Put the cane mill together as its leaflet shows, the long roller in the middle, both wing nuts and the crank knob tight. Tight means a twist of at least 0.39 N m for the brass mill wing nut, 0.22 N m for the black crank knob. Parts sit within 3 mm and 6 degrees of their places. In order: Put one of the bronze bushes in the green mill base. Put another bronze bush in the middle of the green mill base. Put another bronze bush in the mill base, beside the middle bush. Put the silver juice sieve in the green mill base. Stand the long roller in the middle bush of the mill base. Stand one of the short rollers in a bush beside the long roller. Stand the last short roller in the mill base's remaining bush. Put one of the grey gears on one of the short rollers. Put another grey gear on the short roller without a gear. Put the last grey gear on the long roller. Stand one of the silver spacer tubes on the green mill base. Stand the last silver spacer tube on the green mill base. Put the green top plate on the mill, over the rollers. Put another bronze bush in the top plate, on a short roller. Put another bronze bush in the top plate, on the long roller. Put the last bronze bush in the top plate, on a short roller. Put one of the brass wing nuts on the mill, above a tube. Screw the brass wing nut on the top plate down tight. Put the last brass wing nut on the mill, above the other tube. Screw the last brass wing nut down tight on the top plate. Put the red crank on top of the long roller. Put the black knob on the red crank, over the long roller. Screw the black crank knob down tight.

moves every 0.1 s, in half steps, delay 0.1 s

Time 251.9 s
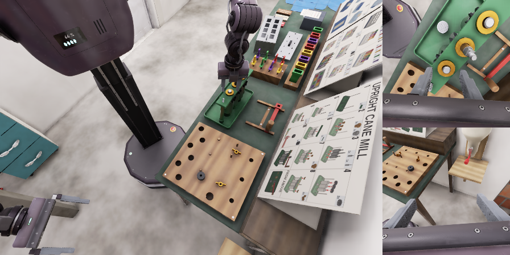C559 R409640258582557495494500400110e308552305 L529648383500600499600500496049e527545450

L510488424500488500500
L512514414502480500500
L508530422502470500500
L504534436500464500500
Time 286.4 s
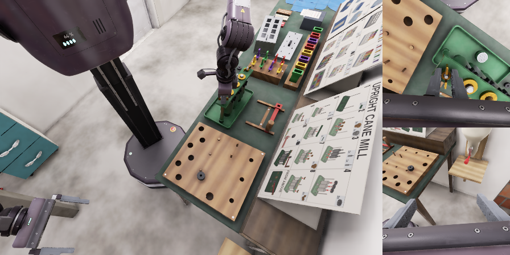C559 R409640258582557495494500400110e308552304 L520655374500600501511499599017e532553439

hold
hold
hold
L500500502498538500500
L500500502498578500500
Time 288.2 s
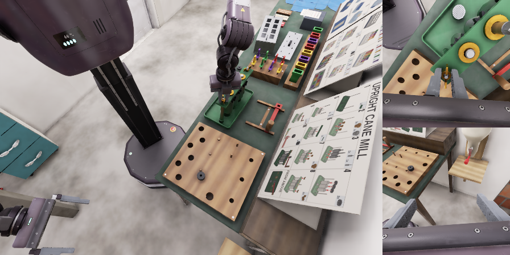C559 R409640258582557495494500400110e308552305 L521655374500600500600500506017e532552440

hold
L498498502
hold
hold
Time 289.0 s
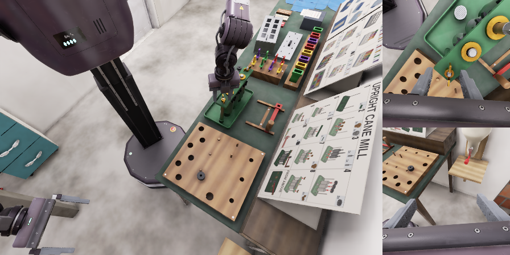C559 R409640258582557495494500400110e308552305 L518652373500600500600500508049e533553438

L476500462500474500500
L468500480500474500500
L462500506500474500500
L464500528500474500500
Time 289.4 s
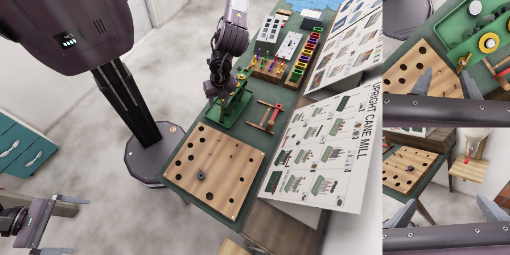C559 R409640258582557495494500400110e308552305 L513652366500600500596500527050e534558432

L476498544500474500500
L490498550500474502500
L514500540500472502500
L532502524500472500500
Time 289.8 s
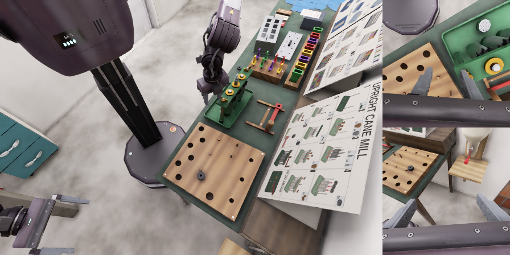C559 R409640258582557495494500400110e308552305 L510652374500600500589500546049e532553439

L544502500502474500500
L550500478502474500500
L542500460500472500500
L530500450498472498500
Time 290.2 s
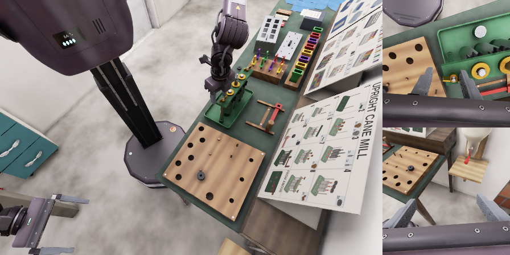C559 R409640258582557495494500400110e308552304 L518652373500600501578500563049e533554437

L506500452498474498500e514518458
L484498464500476500500e512514460
L468498482500474500500e506514476
L454498502498474500500
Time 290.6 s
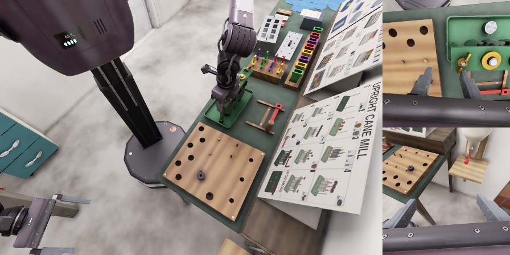C559 R410640258582557495494500400110e308552305 L519653364500600501563500577050e535558430

L456498522498474500500
L466500538500474500500
L490500544502474500500
L514500538502474500500
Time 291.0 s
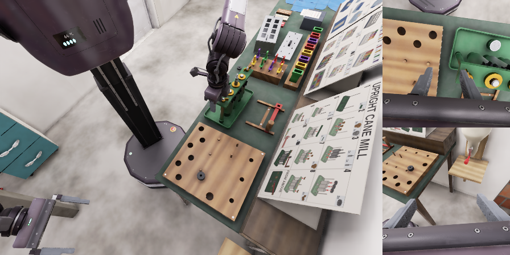C559 R409640258582557495494500400110e308552305 L511653368501600500547500588049e534556434

L538500526500472502500
L554500510500472502500
L558500494502474500500
L554500476500474498500
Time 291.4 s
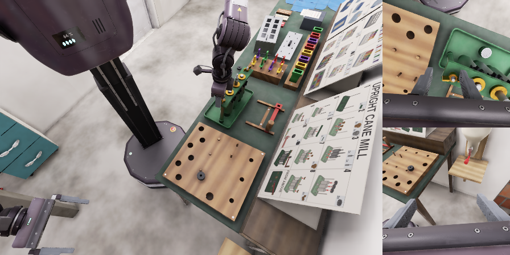C559 R409640258582557495494500400110e308552304 L519653371500600500528500596049e533553437

L534500464500474498500
L508500462500474500500
L482500468498474500500
L464498476498474500500
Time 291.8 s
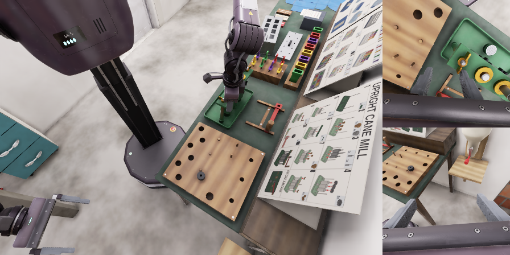C559 R409640258582557495494500400110e308552304 L525653365500600501507499600050e535557431

L452498494500474500500
L452498512500474500500
L466500530498474500500
L492500540498472500500
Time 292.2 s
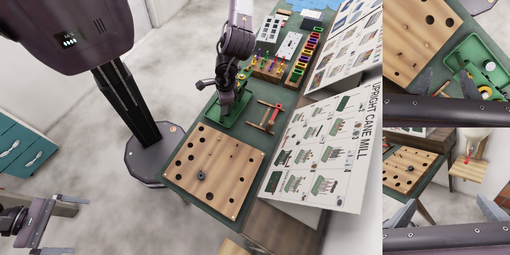C559 R409640258582557495494500400110e308552305 L517653364500600500488500599049e534558432

L516500544500472502500
L538500540502474502500
L554500528502474500500
L560500514502474500500
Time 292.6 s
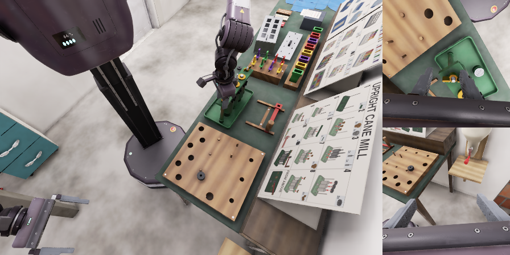C559 R409640258582557495494500400110e308552305 L521653371500600500468500595049e532553438

L550500492500474500500
L530500474500474498500
L506500464500474498500
L486498460500474498500
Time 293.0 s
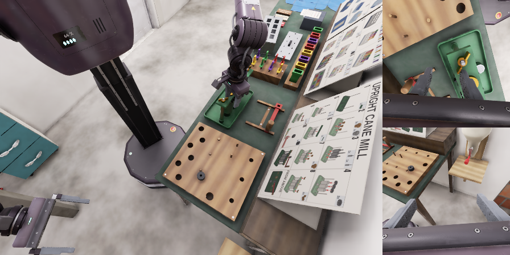C559 R409640258582557495494500400110e308552304 L530653369500600501449499586050e534555435

L466498470498474498500
L456498482498474500500
L458500506500474500500
L470498528500472500500
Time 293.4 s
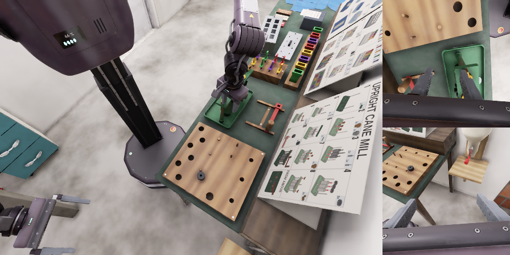C559 R409640258582557495494500400110e308552305 L523653364500600501433500574049e534558432

L488500546498472502500
L508500556500476500500
L524500550500486500500
L526500538
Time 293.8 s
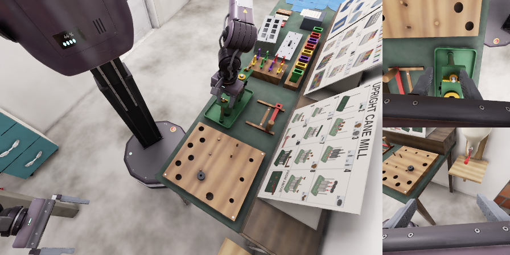C559 R409640258582557495494500400110e308552305 L522653372501600500420501560049e532552440

L502502518
L470502498
L470500494502500500500
hold
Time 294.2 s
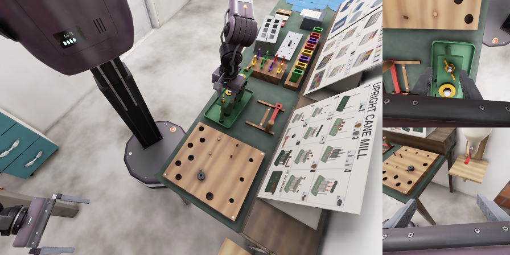C559 R409640258582557495494500400110e308552304 L521654374500600500420500560049e532552440

hold
hold
hold
hold
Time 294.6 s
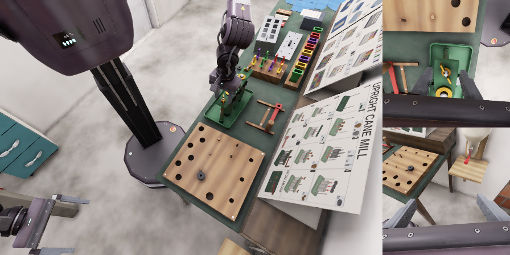C559 R409640258582557495494500400110e308552304 L521653374500600500420500559049e532552440

L500500502500500500475
hold
hold
hold
hold
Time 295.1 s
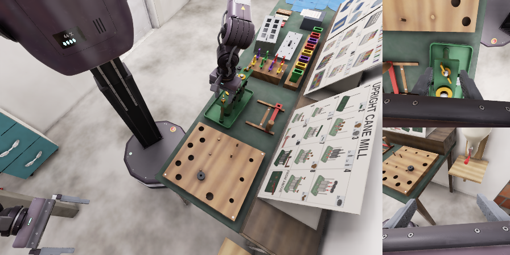C559 R409640258582557495494500400110e308552304 L521654374500600501420500559039e532552440

hold
hold
hold
L498498500500520500500
L498498500500554500500
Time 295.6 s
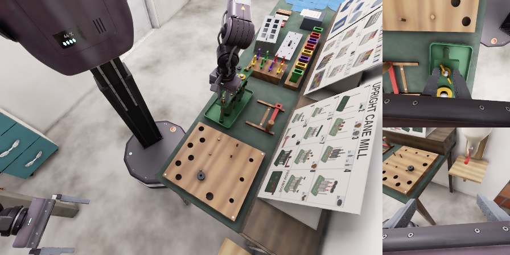C559 R409640258582557495494500400110e308552304 L521654374500600501421500561024e532552440

L500500502498576500500
L500500502500584500500
L498500502500586500500
L498500502500586500500
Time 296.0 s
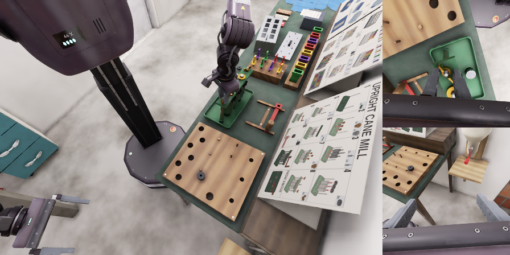C559 R409640258582557495494500400110e308552304 L521653374500600500466500594024e532552440

L498500502500584500500
L498500502500584500500
L498500502500586500500
L500498502498586500500
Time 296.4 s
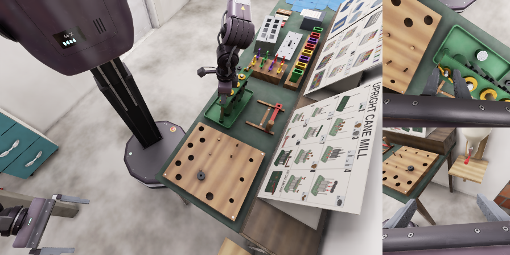C559 R409640258582557495494500400110e308552304 L521654374500600500530500595024e532552440

L500498502498584500500
L500498502500584500500
L500498502500584500500
L498498502500586500500
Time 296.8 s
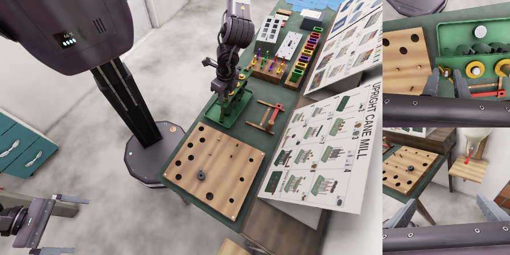C559 R409640258582557495494500400110e308552304 L521654374500600499581500558025e532552440

L498498502500586500500
L498498502500586500500
L498498502500574500500
L498498502500552500500
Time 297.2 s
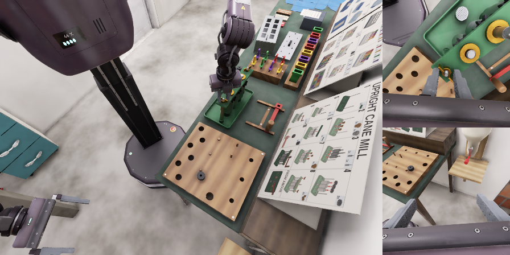C559 R409640258582557495494500400110e308552304 L521654374500600500600500500026e532552440

L498498502500498500500
hold
hold
hold
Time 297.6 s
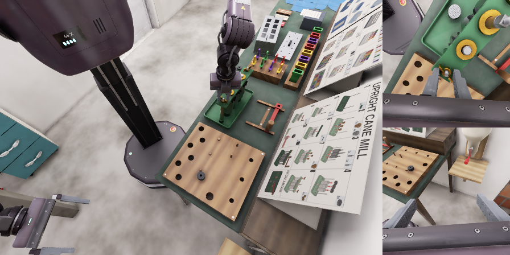C559 R409640258582557495494500400110e308552304 L520654374500600500600500496024e532552440

hold
L500488500500500500507
L500474502
L506464502498492500500
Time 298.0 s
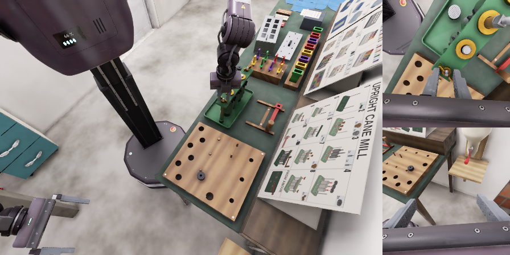C559 R409640258582557495494500400110e308552304 L521651374500600500600500495031e532551441

L514462502500484500500
L522478504500474500500
L530494504500466500500
L532506506500464500500
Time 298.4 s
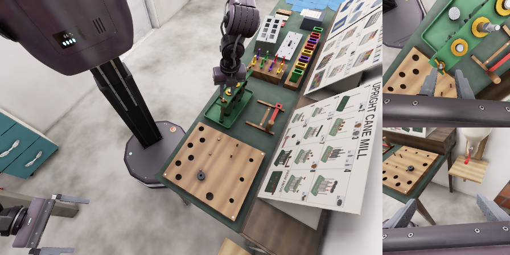C559 R409640258582557495494500400110e308552304 L525646374500600500599500514031e531549443

L532512506500464500500
L530516506500464500500
L530518504500464500500
L532518504500464500500
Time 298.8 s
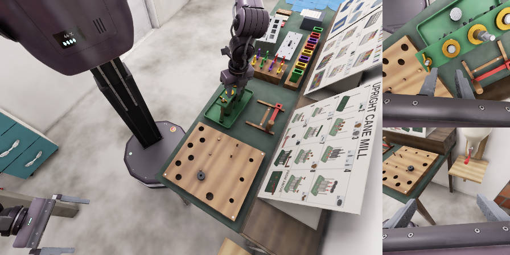C559 R409640258582557495494500400110e308552304 L532650375500600500591501541031e531549442

L532516504500464500500
L532516506500462500500
L532516506500462498500
L532518504500464498500
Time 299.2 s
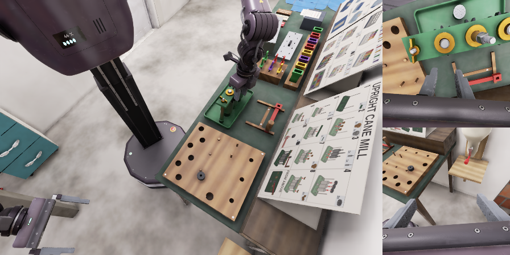C559 R409640258582557495494500400110e308552304 L540654376500600500576500565031e531550441

L530518504500464500500
L530516504500464500500
L532516504500464500500
L532516504500464500500
